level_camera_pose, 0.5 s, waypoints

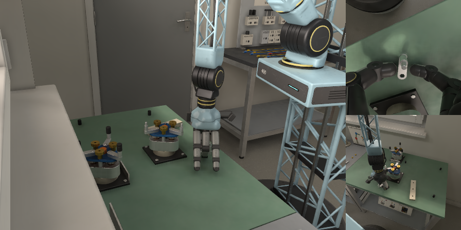R 119 558 963, 0 100 -4, -1 -4 -100, 22, tips 0 -24 158, 30 125 157, 0 22 160, -30 124 157. Base. Camera 562, 1 40 92, 100 -2 0
R530640491500600496499496400022t500500500i500500500m500500500r500500500 B500500500

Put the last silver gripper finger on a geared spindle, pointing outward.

R530640491500600496499496400000t500507498i500497502m500488496r500497503
